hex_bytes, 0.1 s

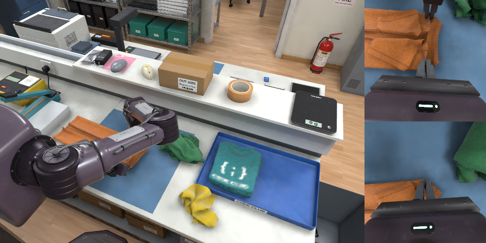R -200 955 783, 3 98 17, 89 5 -45, 5. L -268 953 650, 22 81 54, 89 5 -45, 3. Base. Camera 975, -1 72 70, 100 1 0

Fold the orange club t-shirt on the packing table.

80F7D17987D48097F8F628437DB7B87E87F67EAF5A800800800
